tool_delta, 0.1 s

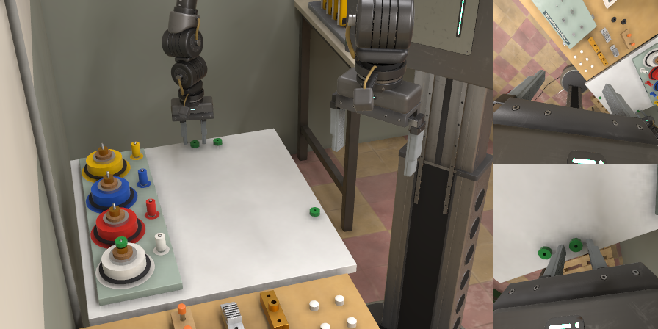R -170 1017 1698, 0 100 0, -100 0 -9, 40. L 173 573 903, 0 100 0, -80 0 60, 110. Base. Camera 1041, -1 54 84, 100 3 0

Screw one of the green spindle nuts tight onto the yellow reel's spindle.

R500500509500500500500 L501500500 B500500500
